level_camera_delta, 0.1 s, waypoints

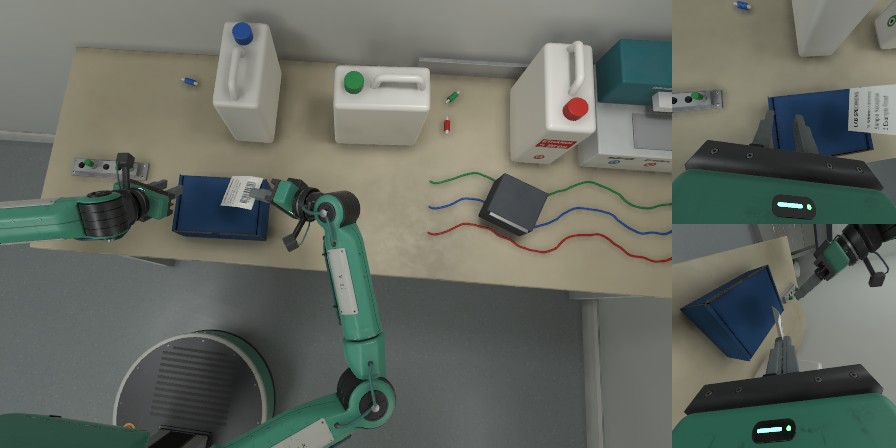R -190 862 244, -86 43 28, -40 -90 16, 0. L -397 898 271, 19 84 50, 94 -1 -34, 30. Base. Camera 1883, -2 98 20, 100 2 0

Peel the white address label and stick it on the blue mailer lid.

R441524508501479501500 L500500500501499499500 B500501500
